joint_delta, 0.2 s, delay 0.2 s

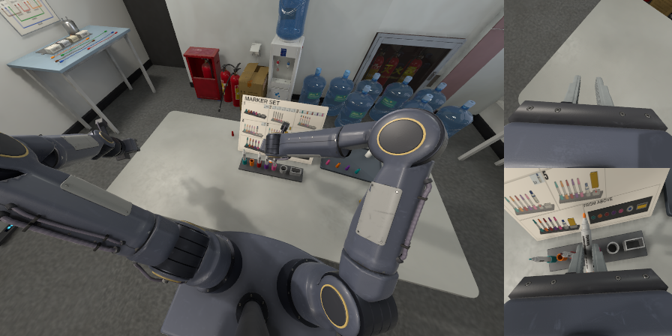R joints -20 50 20 99 92 -45 104, 539 38 171, 58 3 -81, -10 -99 -10, 14. L joints 85 16 33 103 -8 13 156, 370 626 206, 52 33 -79, 54 -84 0, 26. Torso joints 498. Base. Head 14 56. Camera 41 19 760, 54 13 -83, 24 -97 0

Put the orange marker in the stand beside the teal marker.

R414539446591197432808486 L499500500500500500500500 B500500500 E499500
